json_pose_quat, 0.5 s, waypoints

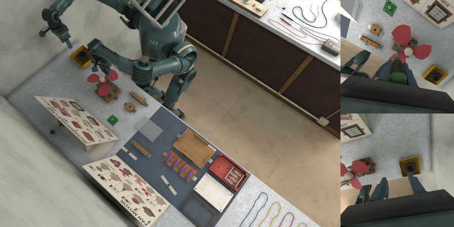R 469 -325 290, 0 1 -100, 17 -98 -1, 56. L 389 -52 251, 0 0 -100, 46 -89 0, 29. Base. Camera 599 780 1422, -25 -31 -92, -77 64 0
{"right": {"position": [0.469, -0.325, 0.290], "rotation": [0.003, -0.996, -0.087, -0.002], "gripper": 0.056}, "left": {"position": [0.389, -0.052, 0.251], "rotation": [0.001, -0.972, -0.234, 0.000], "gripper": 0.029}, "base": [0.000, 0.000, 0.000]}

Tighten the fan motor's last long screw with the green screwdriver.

{"right": {"rotation": [0.002, -0.996, -0.089, -0.001]}, "left": {"position": [0.388, -0.052, 0.247], "rotation": [0.003, -0.916, -0.401, 0.001], "gripper": 0.001}}
